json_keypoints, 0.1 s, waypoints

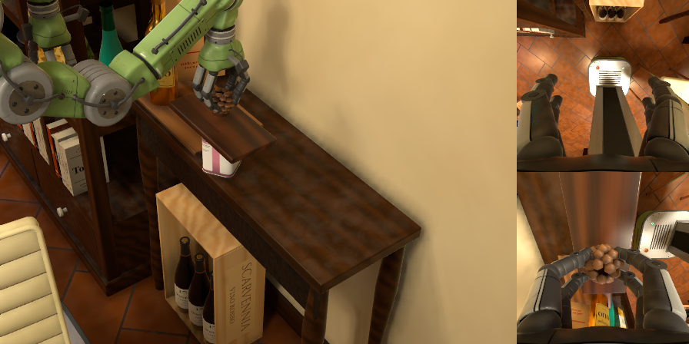R 578 -143 186, 0 0 -100, -100 -1 0, 27, tips 19 -21 145, 18 22 146, -18 22 146, -18 -21 145. L 308 78 222, 0 0 -100, 0 -100 0, 126, tips 18 74 147, 18 -74 147, -18 -74 147, -18 74 147. Camera -120 -1194 1057, 46 60 -65, 81 -59 3
{"right": {"points": [578.7, -142.8, 305.6, 601.9, -142.9, 185.5, 554.6, -143.2, 185.7], "thumb": [18.6, -21.1, 145.5], "index": [18.4, 22.2, 145.5], "middle": [-18.4, 22.0, 145.5], "ring": [-18.4, -21.4, 145.4]}, "left": {"points": [308.7, 78.0, 342.3, 308.4, 5.1, 222.3, 308.4, 151.2, 222.4], "thumb": [18.4, 74.0, 146.6], "index": [18.4, -74.1, 146.5], "middle": [-18.4, -74.1, 146.5], "ring": [-18.4, 74.1, 146.5]}}

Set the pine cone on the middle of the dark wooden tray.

{"right": {"points": [578.9, -142.1, 289.2, 594.9, -142.3, 169.2, 562.0, -142.5, 169.3], "thumb": [18.0, -3.4, 138.4], "index": [18.4, -4.4, 134.5], "middle": [-18.4, -4.7, 134.5], "ring": [-18.4, 4.6, 134.4]}, "left": {"points": [308.5, 77.8, 342.6, 308.4, 4.9, 222.6, 308.3, 151.0, 222.7]}}
